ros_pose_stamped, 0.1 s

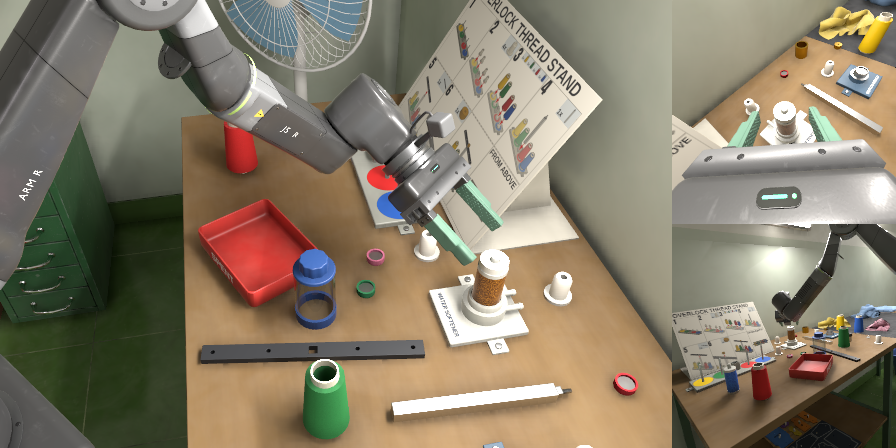R 647 -327 136, 3 -83 -56, -100 -4 0, 70. Base. Camera 75 -550 703, 57 46 -68, 63 -78 -1
pose: {position: {x: 0.6468, y: -0.3266, z: 0.1360}, orientation: {x: 0.639, y: -0.610, z: 0.338, w: 0.326}}
gripper: {position: 0.0699}
base: {forward: 0.0000, left: 0.0000, turn_left: 0.000}

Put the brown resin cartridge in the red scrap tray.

pose: {position: {x: 0.6465, y: -0.3285, z: 0.1335}, orientation: {x: 0.639, y: -0.609, z: 0.339, w: 0.325}}
